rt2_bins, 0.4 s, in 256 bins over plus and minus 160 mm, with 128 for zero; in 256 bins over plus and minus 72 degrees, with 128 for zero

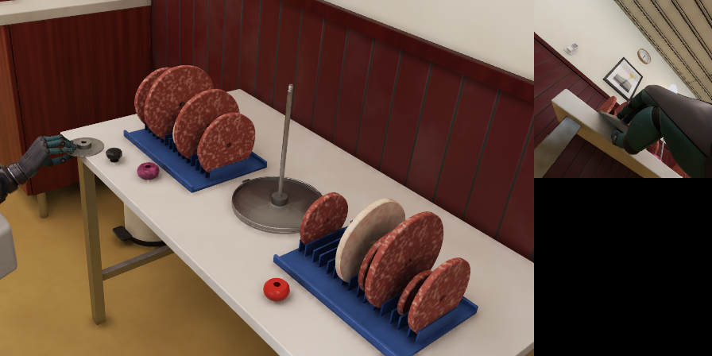R 664 345 1, 88 -41 -23, 21 -9 97, 22, tips 15 29 122, 21 66 123, 4 65 123, -13 66 120, -28 67 108. Base. Camera -418 -869 886, 76 40 -52, 51 -86 7

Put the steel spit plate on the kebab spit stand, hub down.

0 131 127 128 128 128 128 210 128 130 128 128 127 128 128 128 127 128 128 128 128 128 128 128 128 128
